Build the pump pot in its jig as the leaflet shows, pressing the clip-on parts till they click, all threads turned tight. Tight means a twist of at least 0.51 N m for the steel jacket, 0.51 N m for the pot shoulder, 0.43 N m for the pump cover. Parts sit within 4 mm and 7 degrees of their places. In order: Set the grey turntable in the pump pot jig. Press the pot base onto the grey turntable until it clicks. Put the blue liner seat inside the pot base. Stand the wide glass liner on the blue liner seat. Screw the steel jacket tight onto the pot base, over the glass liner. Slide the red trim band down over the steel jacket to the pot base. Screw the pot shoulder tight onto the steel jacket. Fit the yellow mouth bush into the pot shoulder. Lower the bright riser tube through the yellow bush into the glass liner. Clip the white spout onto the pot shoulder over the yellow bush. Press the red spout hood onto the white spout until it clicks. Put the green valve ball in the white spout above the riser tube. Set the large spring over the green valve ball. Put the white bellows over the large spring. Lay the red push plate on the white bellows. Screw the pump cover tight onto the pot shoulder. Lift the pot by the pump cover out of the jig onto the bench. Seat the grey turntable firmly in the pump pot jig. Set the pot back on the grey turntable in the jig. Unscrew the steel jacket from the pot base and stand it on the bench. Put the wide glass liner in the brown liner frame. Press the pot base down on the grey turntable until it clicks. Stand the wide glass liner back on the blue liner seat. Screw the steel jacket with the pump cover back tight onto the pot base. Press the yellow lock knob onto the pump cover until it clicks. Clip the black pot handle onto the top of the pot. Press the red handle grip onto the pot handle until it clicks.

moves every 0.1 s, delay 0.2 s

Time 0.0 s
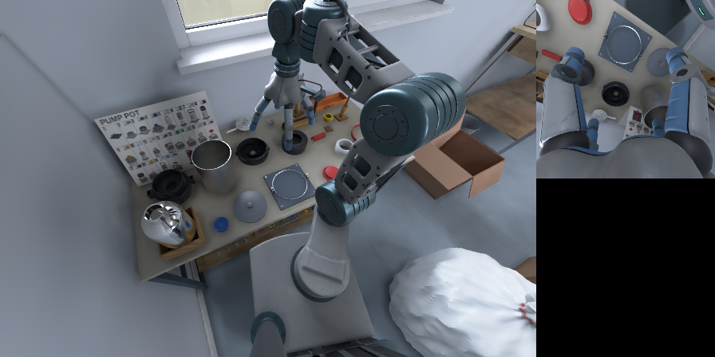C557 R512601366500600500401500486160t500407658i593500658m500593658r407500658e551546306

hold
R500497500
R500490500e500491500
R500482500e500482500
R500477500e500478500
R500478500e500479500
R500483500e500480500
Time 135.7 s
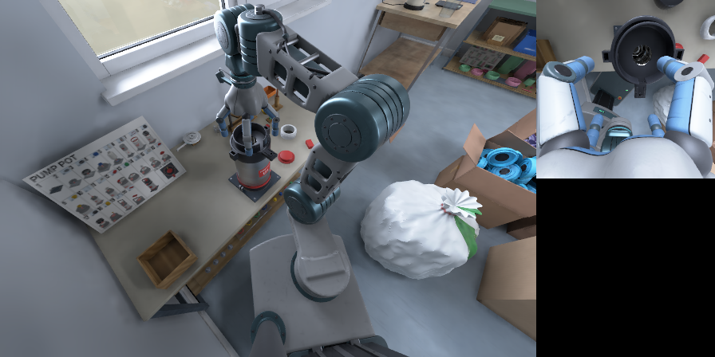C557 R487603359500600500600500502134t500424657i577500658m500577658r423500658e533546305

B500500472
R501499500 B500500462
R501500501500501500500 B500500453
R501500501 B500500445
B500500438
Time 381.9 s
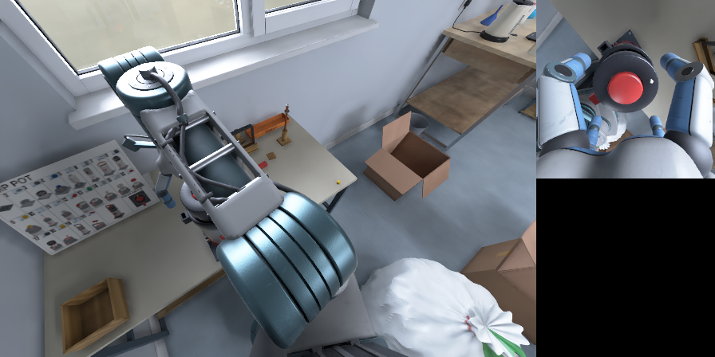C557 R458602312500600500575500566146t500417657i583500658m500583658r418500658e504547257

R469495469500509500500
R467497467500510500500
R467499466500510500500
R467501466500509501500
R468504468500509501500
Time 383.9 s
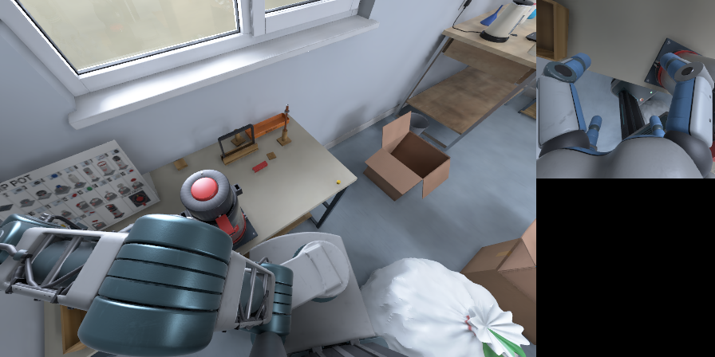C557 R418640271512599508598487512146t500417657i582500658m500583658r418500658e475550254

R500507499
R500501501500500500500
hold
hold
Rt500508503i496500502m500496501r503500501
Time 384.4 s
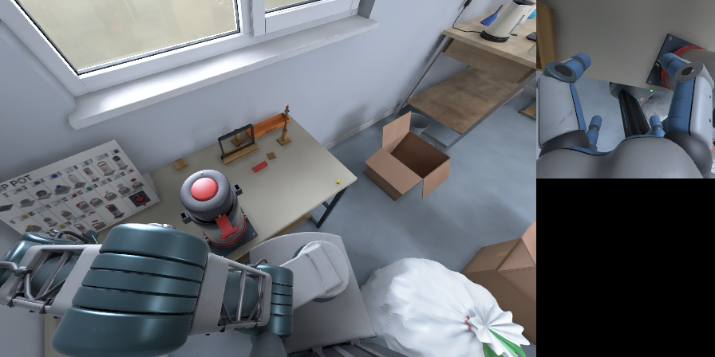C557 R417646271515598510598485508146t500417657i583500658m500583658r418500658e472552253

Rt500535509i479500507m500485506r515500506
Rt500564507i462500510m500460510r540500510
Rt500585493i453500509m500455509r545500509
Rt500582474i457500503m500456504r544500504
Rt500556472i477500501m500476501r524500501
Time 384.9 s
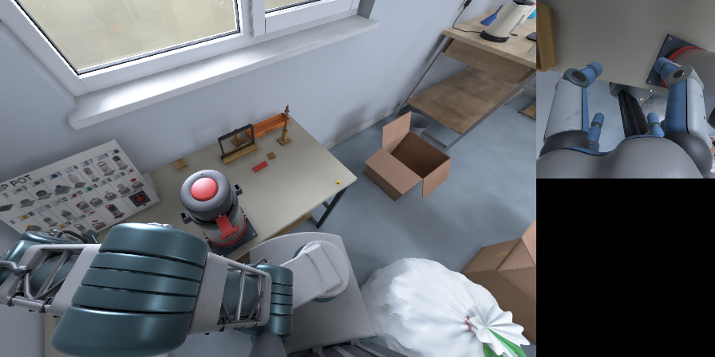C557 R417646271515598510598485508081t500461667i560500666m500562665r438500666e472552253

Rt500519488i492500500m500489500r511500500
Rt500500501i495500499r507500499
Rt500498502i489500492m500484492r515500491
Rt500490505i490500477m500485477r510500478
Rt500484508i491500462m500485460r505500462
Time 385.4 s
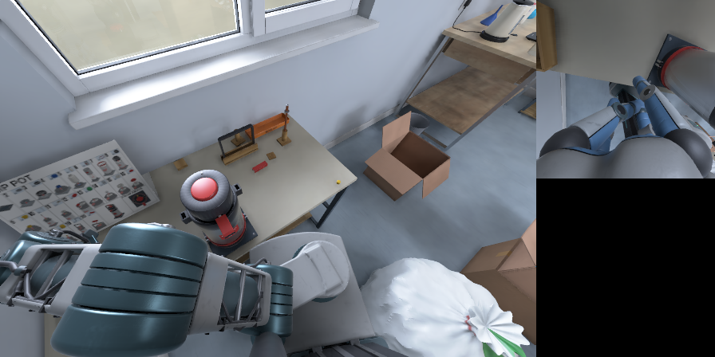C557 R417646271515598510598485508000t500521648i528500668m500534669r472500668e472552253

Rt500482508i501500463m500493461r498500467
Rt500486506m500491472
Ri503500488m500497484r498500488
Rt500494502i502500495m500501493r498500494
Rt500495502m500501496r499500496
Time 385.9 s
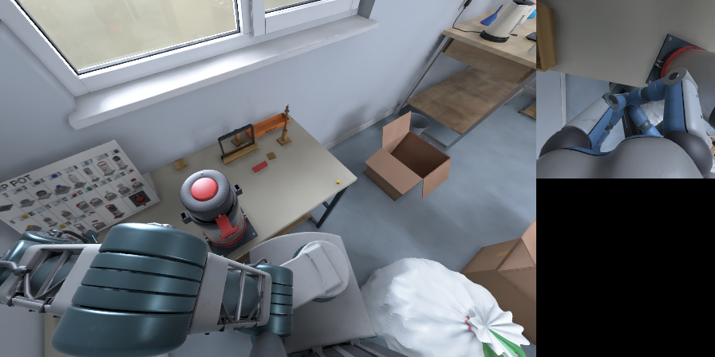C557 R417646271515598510598485508000t500504655i520500627m500521630r480500630e472552253

R503506502501500499500
R508517505503500496500t500500501m500500499
R512527508505500493500
R514532511506500492500
R516534512506500491500
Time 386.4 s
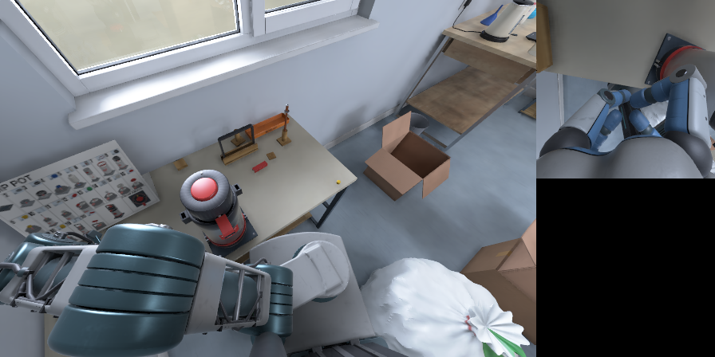C557 R419651272518597513598480507003t500500658i521500624m500521625r479500625e468554253

R517534513507500491500
R517534513508500490500
R517534514508500490500
R517533516508499490500
R518532517508499489500
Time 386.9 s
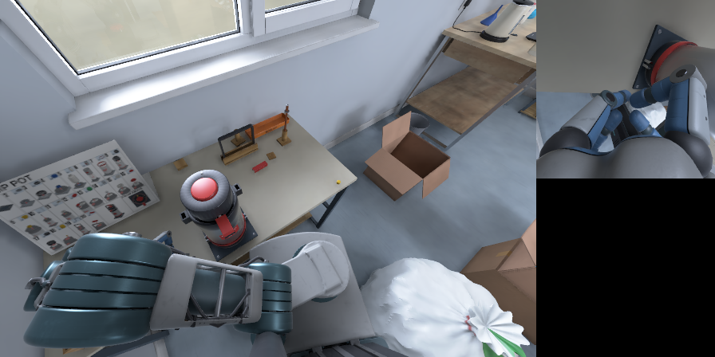C557 R429669279536590525593462503002t500500658i521500624m500521624r479500625e454563253

R519529517508500488500
R518525518509500489500
R516518516508500490500
R513512513506500492500
R509506508504499495500
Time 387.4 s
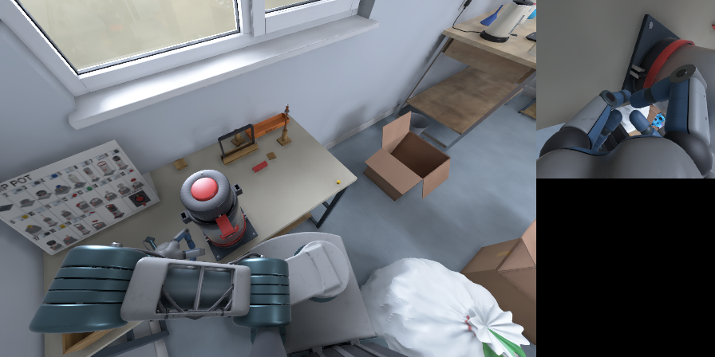C557 R439684289553576537583444497002t500500658i521500624m500521624r479500625e440579254

R504502503
R501500500501500499500
hold
hold
hold
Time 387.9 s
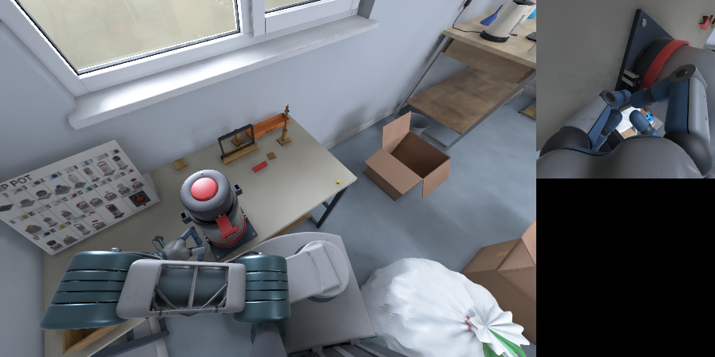C557 R442687292558570541579438494002t500500658i521500624m500521624r479500625e438583254

R502500502
R503500504
R503500504
R503500503
R503500503
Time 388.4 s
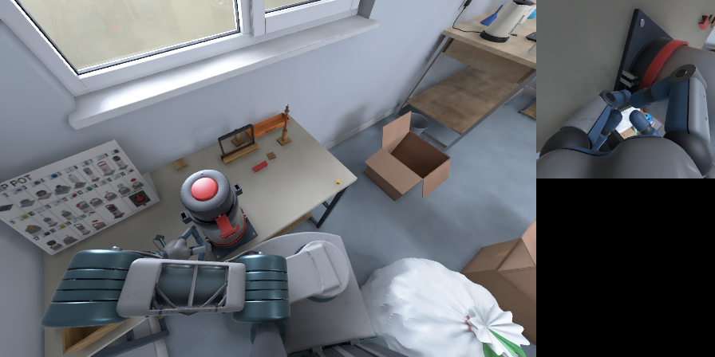C557 R443687293558570541579439494002t500500658i521500624m500521624r479500625e438582254

R502500503
R501501502
hold
Rt500499500
hold
R502501501
hold
Rt500498501
hold
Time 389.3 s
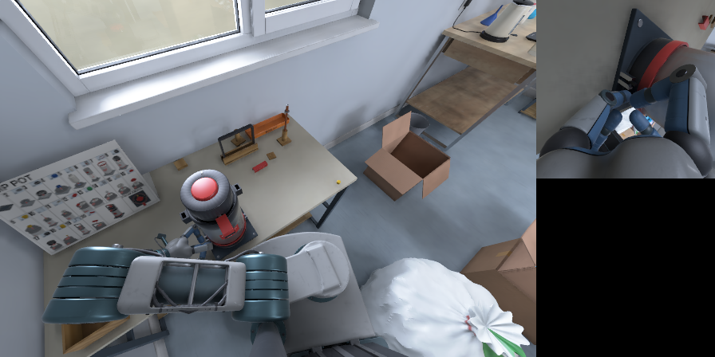C557 R444687294558570541579439494002t500501657i521500624m500521624r479500625e438582255

R500499501
R496493499500502500500
R492486497500504500500
R493480499500505500500
R495477503500506500500t500501500
R500482508500505500500
R504489510500504500500
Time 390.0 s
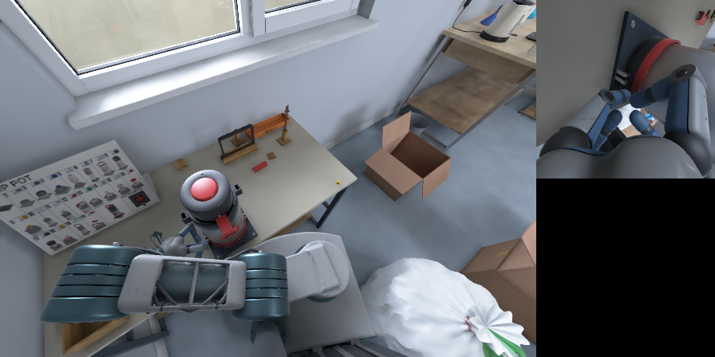C557 R441682294560570538578439490003t500499658i521500624m500521624r479500625e439580256

R505495507
R504499504
R503501502
R503501502
R503501503
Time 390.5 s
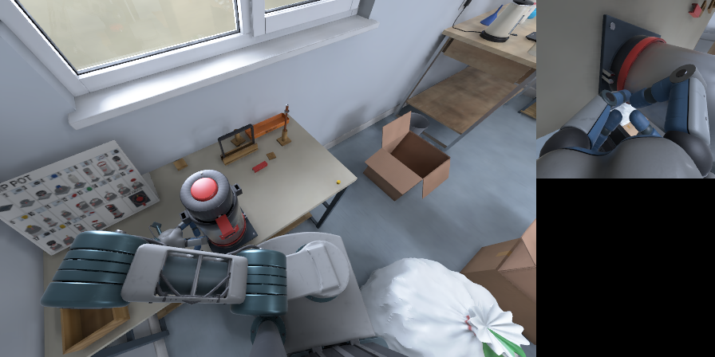C557 R442676297562571535578439486002t500500658i521500624m500521624r479500625e441576259

R503501503
hold
Rt500499500
hold
hold
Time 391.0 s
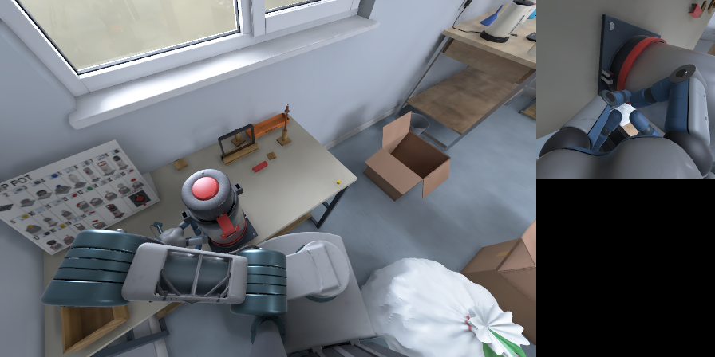C557 R443676297562571535578439486002t500500657i521500624m500521624r479500625e441576260

R503501502
R503501503
R504502503500499500500
R505502502500497500500
R507502501500496499500
R508502500500495499500
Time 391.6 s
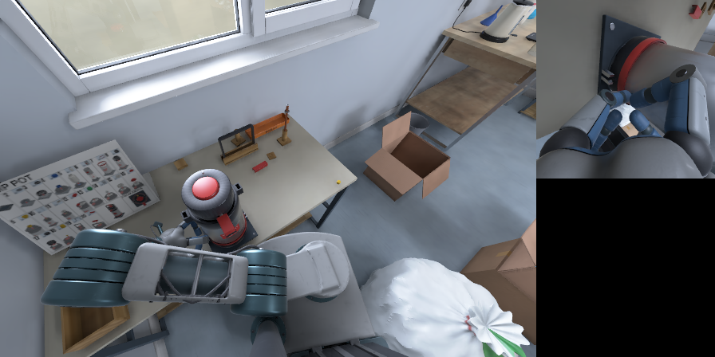C557 R443677298561571536579439488001t500501657i521500624m500521624r479500625e442576259

R509502499500495499500
R509502499500496499500
Rt500499501
R506502502500500499500
Rt500501500
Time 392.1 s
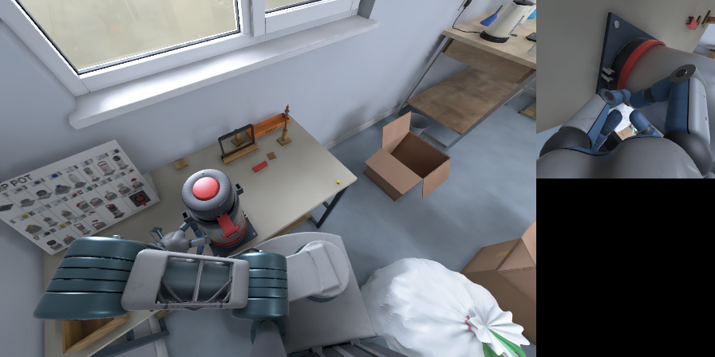C557 R444677297558571541579439494003t500499658i521500624m500521624r479500625e443574257

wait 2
R508501503500500499500
R509501504
R510501504500499499500t500502499
R511502504500498499500
R513502504500496499500
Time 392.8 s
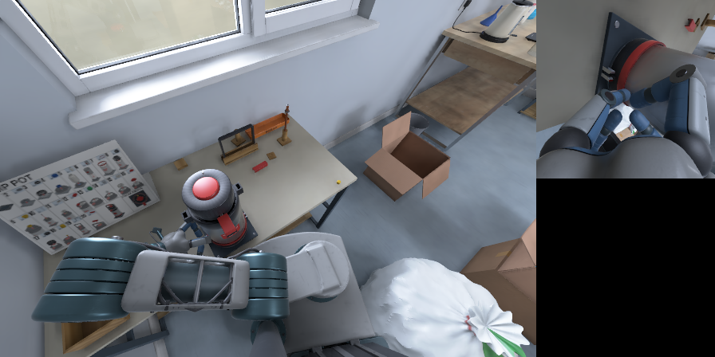C557 R445676297556571542579439496004t500498659i521500624m500521624r479500625e444573256

R514502503500495499500t500503498
R515502502501495498500t500504498
R516503501500495498500t500505498
hold
Rt500508497
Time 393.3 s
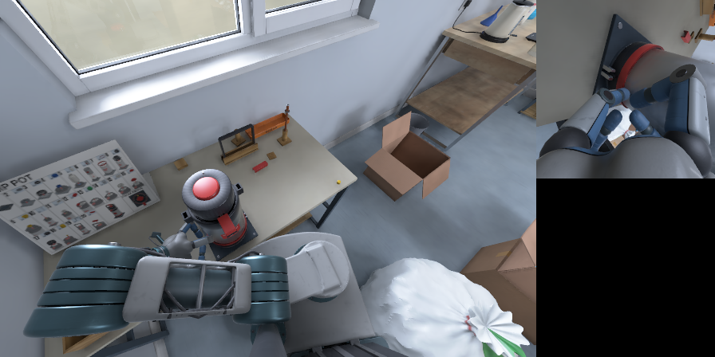C557 R446676296550572549580440505006t500496659i521500624m500521624r479500625e446571253

Rt500509496
hold
R511501505501501498500
R512500505501500498500
R513500505501498498500t500509495
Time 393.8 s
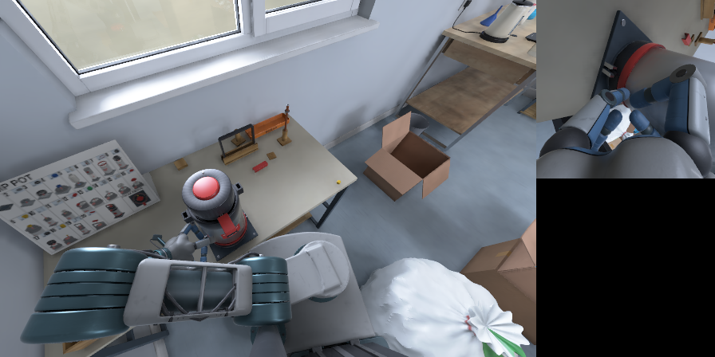C557 R446676295549572549580440507006t500496660i521500624m500521624r479500625e447570252

R514499504501496498500
R516499504501495497500t500511494
R516500503501495497500t500513493
R516500503501496498500t500515492
R515500504501498498500t500516491
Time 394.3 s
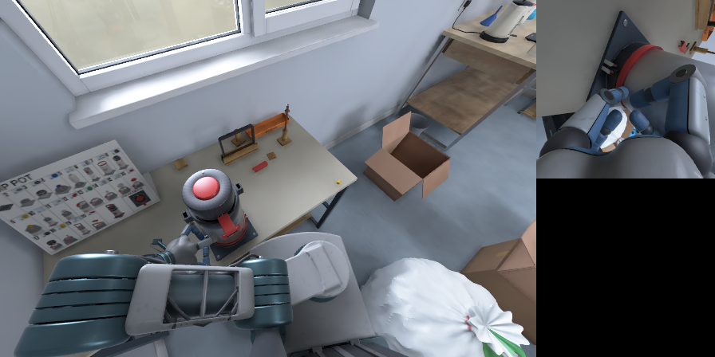C557 R448676295544572554579440515008t500494661i521500624m500521624r479500625e449568249

Rt500516490
Rt500517490
Rt500519489
Rt500519489
R513500506501503497500t500519488
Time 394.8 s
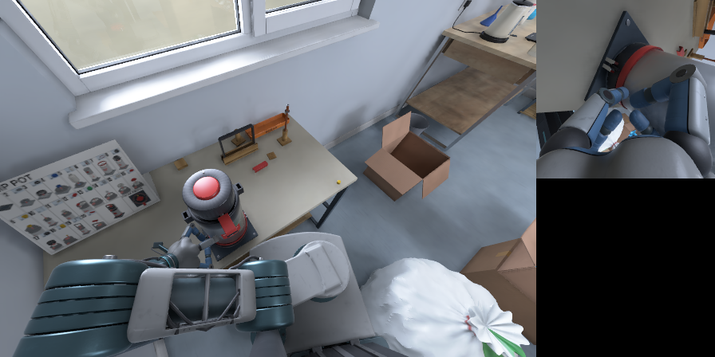C557 R449676295541572556579441518008t500494660i521500624m500521624r479500625e450567248

R516500506501504497500t500520487
R519501506501505497500t500521487
R521500506501505497500t500520488
R522500507t500520488
R522500508502503497500t500520488
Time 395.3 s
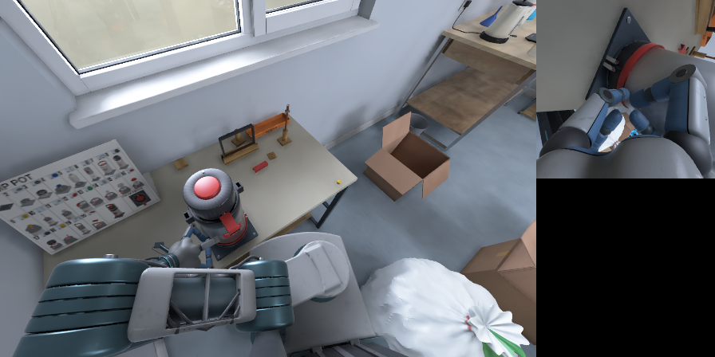C557 R450676294543573554579441517006t500496659i521500624m500521624r479500625e451567249

R522500510502501497500t500519488
R518500510502499498500t500512492
R509501506501497500500t500507495
R503501502t500497503
Rt500495505
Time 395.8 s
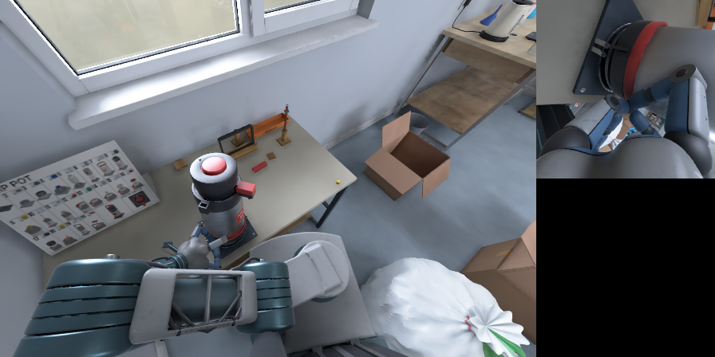C557 R456676295544571556577439517000t500518645i521500624m500522624r479500625e451566248

Rt500492506
Rt500493505
Rt500489508
Rt500490507
Rt500486510
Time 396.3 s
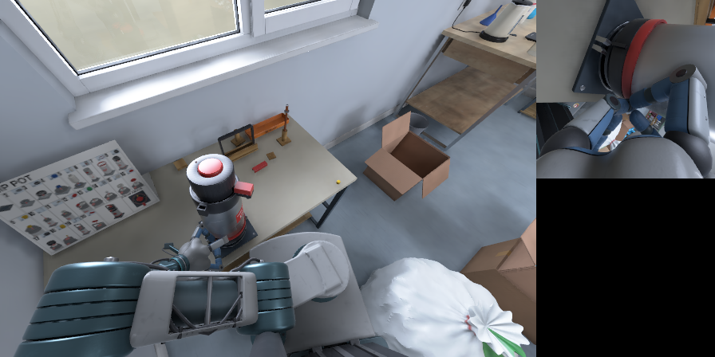C557 R457676294544570556577439517000t500516647i521500624m500521624r479500625e451566248

Rt500487508
Rt500485509
Rt500484509
Rt500484510
Rt500483510
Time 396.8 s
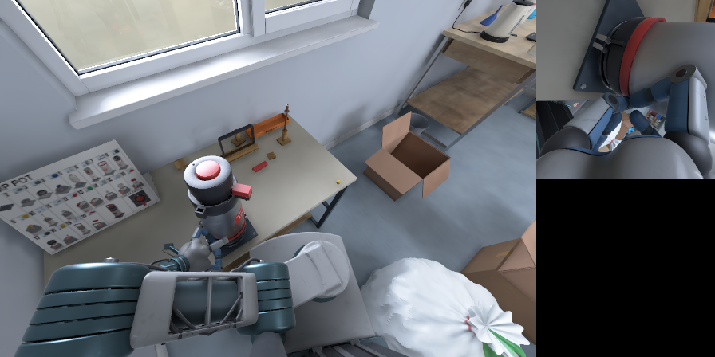C557 R457675294544570556577438517000t500512650i521500624m500521624r479500625e451566248

hold
Rt500479511
Rt500481511
Rt500480511
Rt500478511
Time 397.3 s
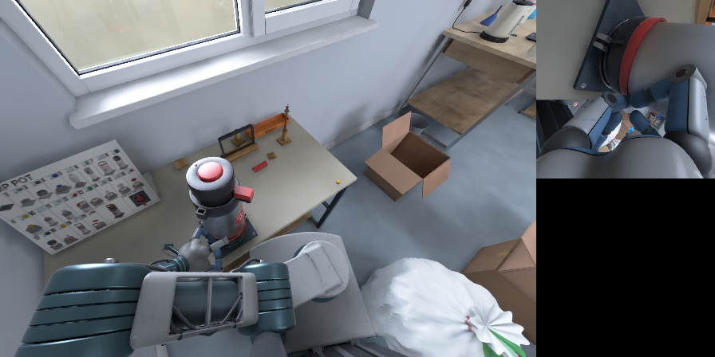C557 R457675294544570556577438517000t500508652i521500624m500521624r479500625e452566247

Rt500477511
Rt500476512
Rt500475512
R499505508t500473512
R499505508t500472512
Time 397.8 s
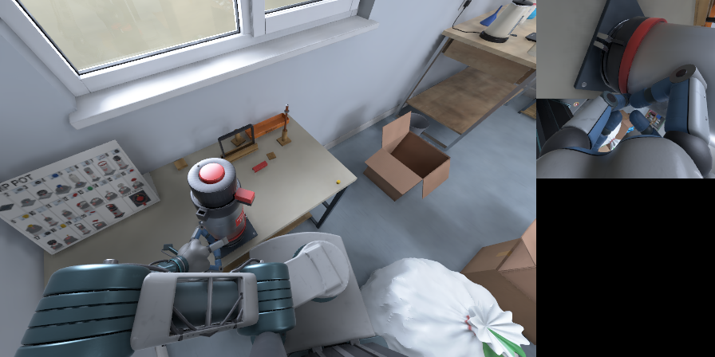C557 R457675293544570556577438517000t500506654i521500624m500521624r479500625e452566247

R499505507t500471512
R499505507t500471512
R499506507t500472511
hold
R498506508
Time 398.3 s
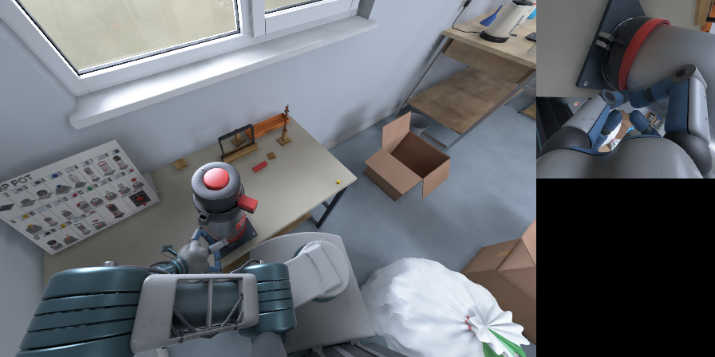C557 R457675292544570556577438517003t500500658i521500624m500521624r479500625e452566247

R498506507
R498506506
R498506505
hold
R497505504t500475509
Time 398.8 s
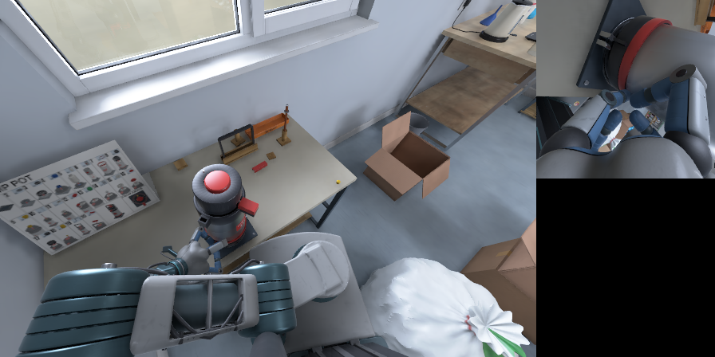C557 R457675292544570556577438517003t500499658i521500624m500521624r479500625e452566246

R497505504
R497506503
R497506502t500476509
hold
hold
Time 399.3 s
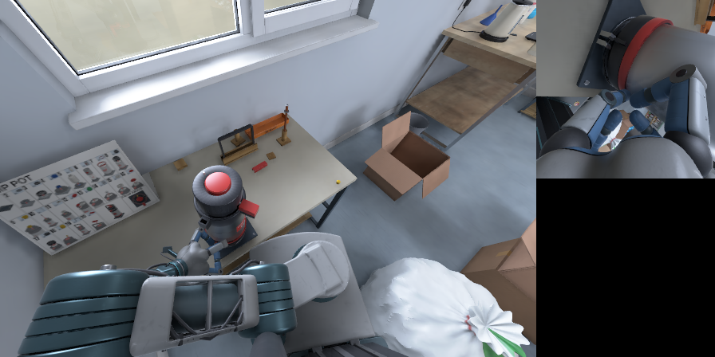C557 R457675291544570556577438516003t500499658i521500624m500521624r479500625e451566245

Rt500477508
hold
R497504502
R498503501
R498502500t500478508
R498502499t500480508
R499501498
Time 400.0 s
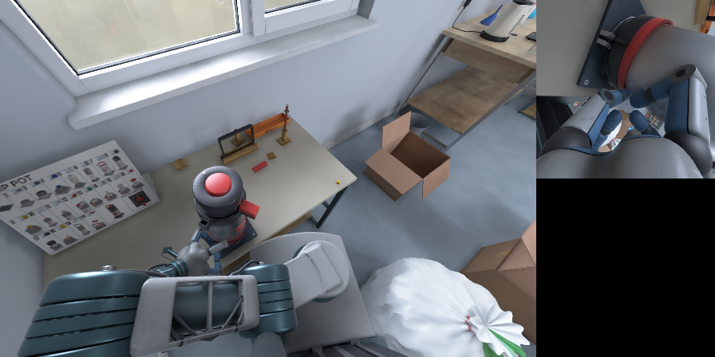C557 R457675291544570556577438516006t500496659i521500624m500521624r479500625e452566245

R499501497
R500500500500500500500t500485505
Rt500489504
Rt500511496
hold
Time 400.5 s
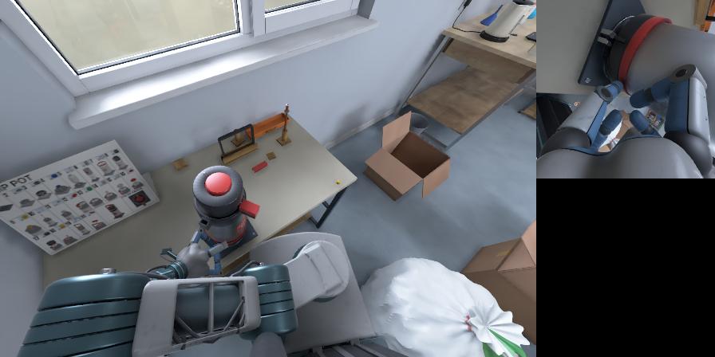C557 R457674290544570556577438516022t500480666i521500624m500521624r479500625e453565244

Rt500515494
Rt500511495
Rt500508496
hold
hold
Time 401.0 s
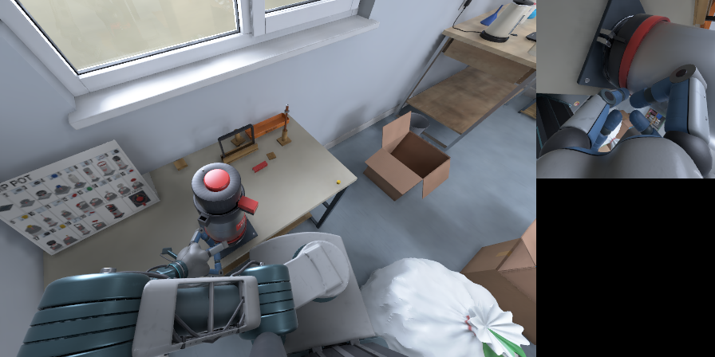C557 R457674290544570556577438516004t500499659i521500624m500521624r479500625e453565244

hold
hold
hold
hold
hold
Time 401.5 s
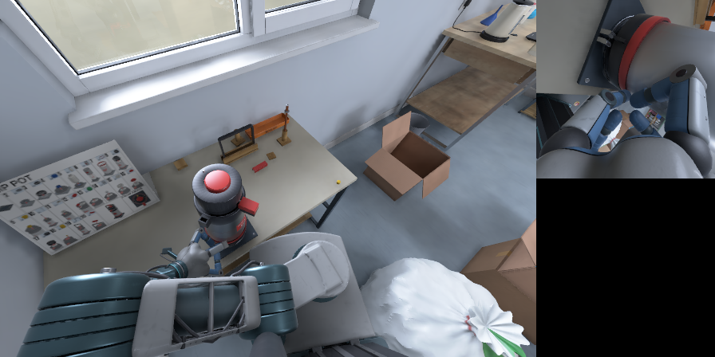C557 R457674290544570556577438516002t500500658i521500624m500521624r479500625e453565244

hold
hold
hold
R500500499499500500500
R500500500500500500500
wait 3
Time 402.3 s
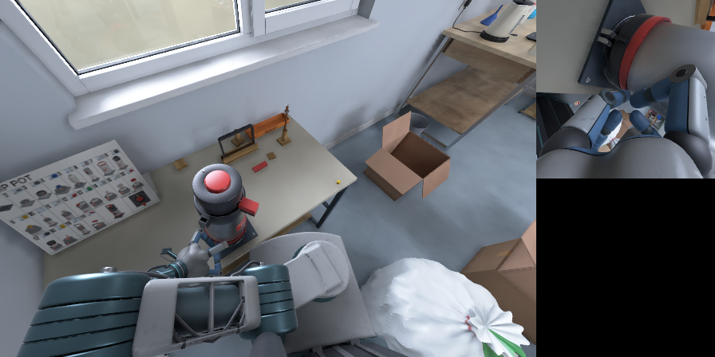C557 R457674290544570556577438516002t500500658i521500624m500521624r479500625e453565244

hold
R499500500500501500500
R491501498499507500500
R483503495499513500500
R479506496499514500500
R480509498500512500500
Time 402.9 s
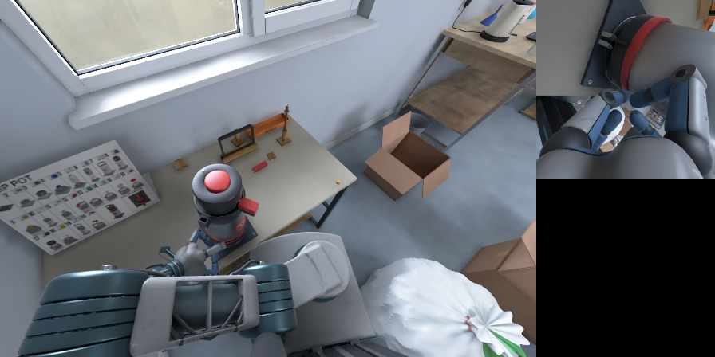C557 R454675289549570551578439509002t500500658i521500624m500521624r479500625e450567246

R482513502500510501500
R483515506500508501500
R487514509500506500500
R491512509500504500500
R496508506
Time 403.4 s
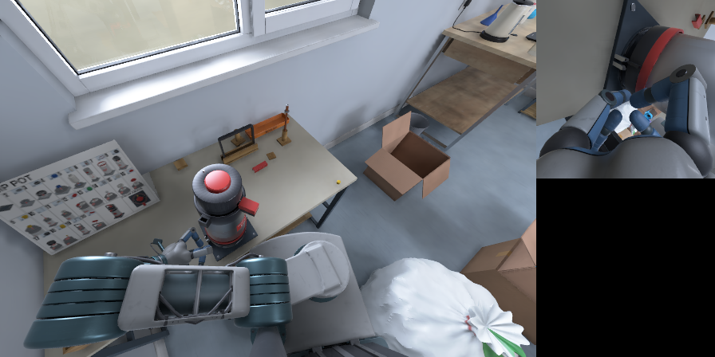C557 R445681290558570542579439495002t500500658i521500624m500521624r479500625e441577252

hold
hold
hold
R502500503
R504500506
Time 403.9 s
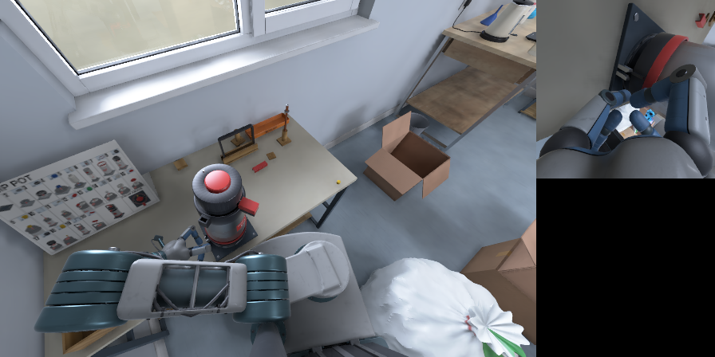C557 R443683292558570541579439494002t500500658i521500624m500521624r479500625e440579253

R504499507
R504499505
R504500503
R504500502
R504499502
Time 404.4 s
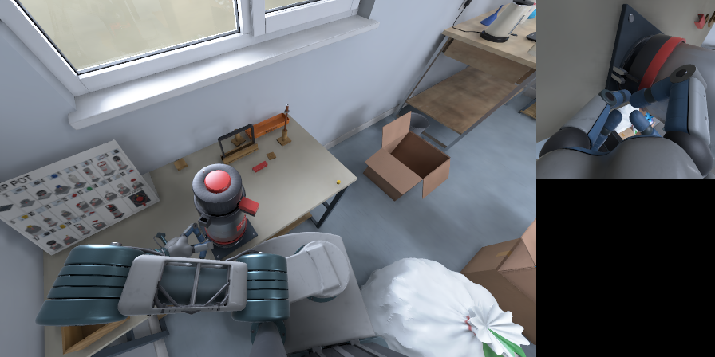C557 R445683294558571541579439494003t500499658i521500624m500521624r479500625e441578255

R505499501
R506499501t500505498
R506501500t500505497
R506502500t500506497
R505503501t500506496
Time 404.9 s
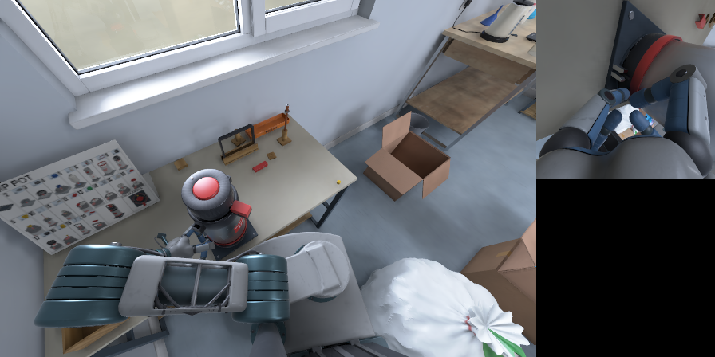C557 R446683293557571541579439495005t500497659i521500624m500521624r479500625e441577255

R504504501t500506497
R503505501t500506497
R503505501
R503505501
R502505501
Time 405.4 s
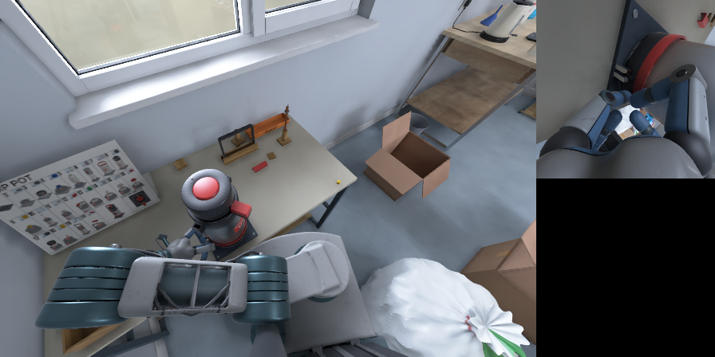C557 R446685293557571541579439494000t500503656i521500624m500521624r479500625e440579254

R502505501t500499500
R502504501t500498501
R501503501t500497502
R501502501t500497502
Rt500496502
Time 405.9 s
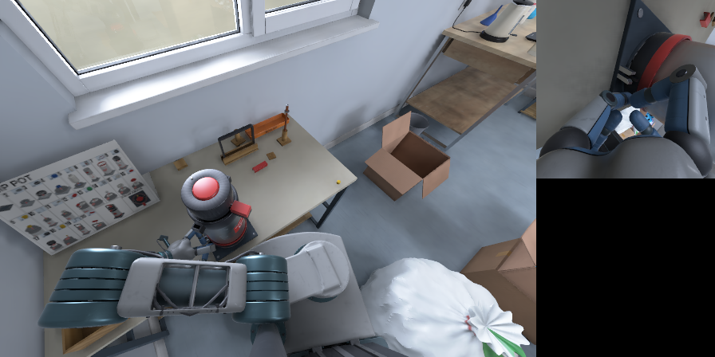C557 R446687293558571541579439494000t500504655i521500624m500521624r479500625e439581254

Rt500496502
Rt500496502
R500499500499500501500t500497502
R493494494495499505500t500497502
R485488488490497509500t500499501
R481481485488496512500t500501499
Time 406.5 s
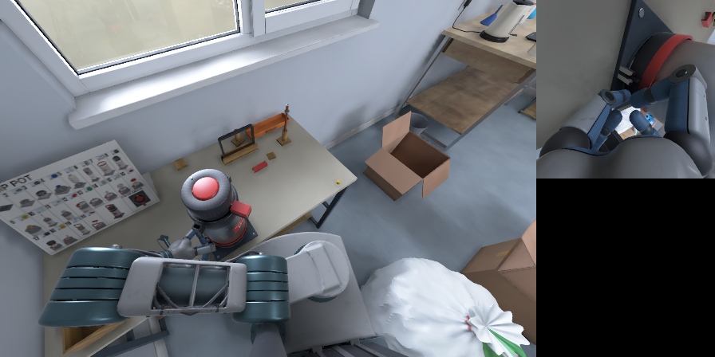C557 R445686292555573539581441496004t500499658i521500624m500521624r479500625e441578255

R479475485487496513500t500502499
R477470487487496513500
R476467489487496513500
R475465491488496514500
R475462492488496513500
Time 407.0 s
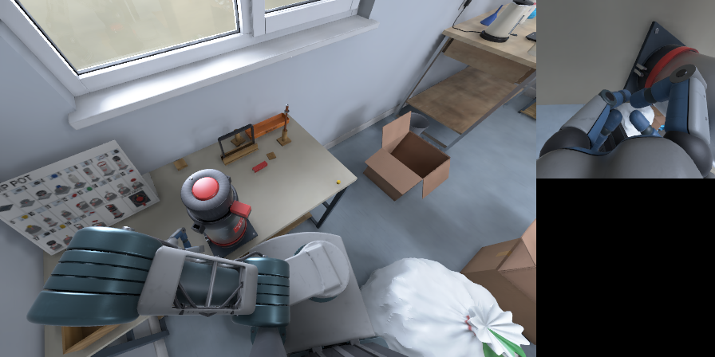C557 R432673284533591524592463515002t500500658i521500624m500521624r479500625e456560257

R475461494489496513500
R474461496489496513500
R477463498490497511500
R480467499492497509500
R483474500494498508500
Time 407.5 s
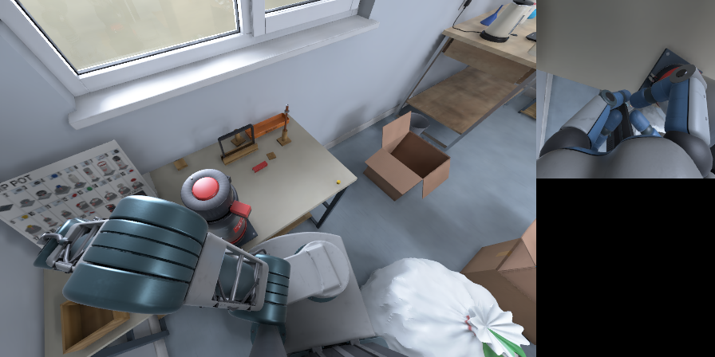C557 R418653280509599507596490526002t500500658i521500624m500521624r479500625e472551261

R488481500495498506500
R494490500497499503500
R498497500
hold
hold
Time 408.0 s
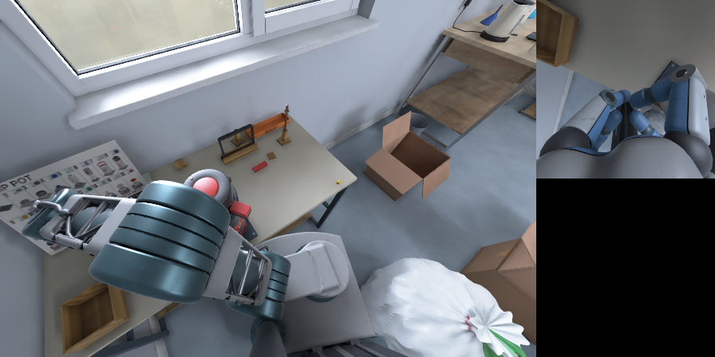C557 R413644280500600501596500529002t500500658i521500624m500521624r479500625e476549263

Rt500499500i500500501m500500501
Rt500486505i506500512m500506512r493500511
Rt500458510i528500530m500528530r472500529
Rt500428506i555500534m500555534r444500534
Rt500424496i565500522m500565522r435500522
hold
